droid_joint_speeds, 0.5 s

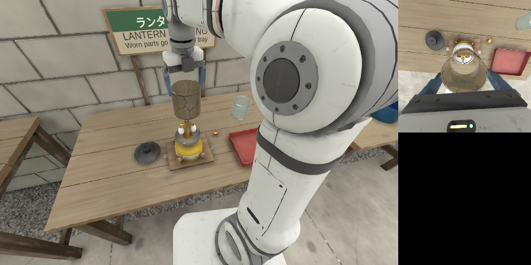R joints -18 4 93 0 83 0, 475 136 385, 0 0 -100, 32 -95 0, 104. Torso joints 406. Camera 2 142 676, 67 -7 -74, -11 -99 0

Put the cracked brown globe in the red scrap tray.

[0.46, -0.08, -0.10, 0.00, 0.18, -0.46, 0.14, 0.000]
